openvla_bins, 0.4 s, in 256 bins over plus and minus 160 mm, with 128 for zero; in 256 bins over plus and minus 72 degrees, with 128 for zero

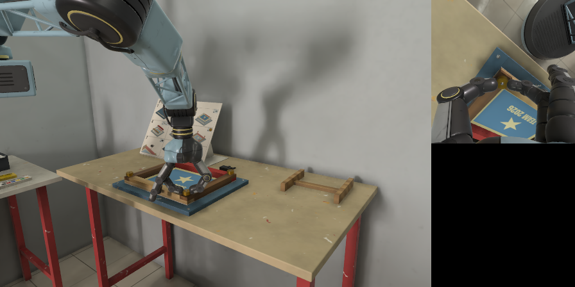R -92 151 968, 3 97 24, -100 1 6, 16, tips 0 -22 157, 30 98 175, 0 17 160, -30 95 176. Camera 433, -2 -97 -25

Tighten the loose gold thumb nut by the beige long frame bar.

128 128 128 128 133 129 3 128 128 128 128 128 128 128 128 128 128 128 128
